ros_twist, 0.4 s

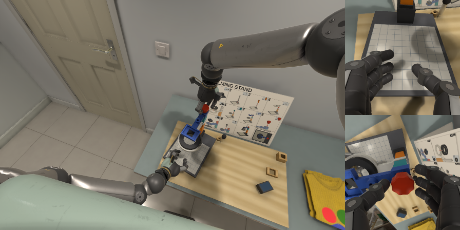R 618 -7 1054, 8 -3 -100, 89 -46 8, 43, tips 0 -31 144, 23 29 147, 0 30 146, -23 29 146. L 450 59 817, 77 -30 -56, -36 -93 -1, 30, tips 0 25 144, 23 -23 147, 0 -23 147, -23 -23 146. Base. Camera 123 19 1632, 58 15 -80, 25 -97 0

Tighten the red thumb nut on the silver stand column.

right_twist: {linear: {x: 0.003, y: -0.003, z: 0.001}, angular: {x: 0.00, y: 0.00, z: -0.48}}
right_gripper: {position: 0.032}
right_thumb: {thumb_x: 0.000, thumb_y: 0.001, thumb_z: 0.000}
right_index: {index_x: 0.000, index_y: -0.014, index_z: 0.000}
right_middle: {middle_x: 0.000, middle_y: -0.008, middle_z: 0.000}
right_ring: {ring_x: 0.000, ring_y: -0.012, ring_z: 0.000}
left_twist: {linear: {x: 0.000, y: 0.000, z: 0.000}, angular: {x: 0.00, y: 0.00, z: 0.00}}
left_gripper: {position: 0.030}
left_thumb: {thumb_x: 0.000, thumb_y: 0.000, thumb_z: 0.000}
left_index: {index_x: 0.000, index_y: 0.000, index_z: 0.000}
left_middle: {middle_x: 0.000, middle_y: 0.000, middle_z: 0.000}
left_ring: {ring_x: 0.000, ring_y: 0.000, ring_z: 0.000}
cmd_vel: {linear: {x: 0.000, y: 0.000}, angular: {z: 0.000}}
